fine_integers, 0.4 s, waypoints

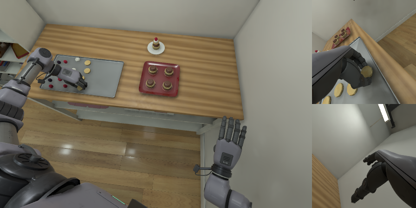R 416 -173 1003, 90 -3 -43, 42 30 86, 96, tips 15 -12 123, 26 105 124, 5 106 125, -16 106 122, -40 102 103. L 337 620 819, 0 0 -100, -34 94 0, 35, tips 15 -20 124, 23 -70 126, 5 -69 125, -11 -40 63, -27 -37 57. Base. Camera 210 26 1524, 32 17 -93, 46 -89 0
41602,-17292,100291,12626,16885,7608,9600,1503,-1206,12306,2592,10546,12443,500,10636,12531,-1610,10622,12173,-3973,10204,10317,33734,61996,81893,5463,-30907,-49,3461,1506,-1999,12401,2252,-6984,12556,500,-6936,12549,-1136,-4003,6298,-2706,-3745,5696,0,0,0

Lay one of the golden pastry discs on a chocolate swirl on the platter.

41599,-17305,100299,12642,16889,7597,9600,1499,-1201,12307,2592,10539,12445,500,10631,12533,-1610,10615,12175,-3972,10200,10320,34589,60541,85766,5676,-30859,-121,1905,1534,-2522,12342,2255,-6731,12503,500,-6673,12473,-1135,-4054,6143,-2703,-3794,5585,3,5,0
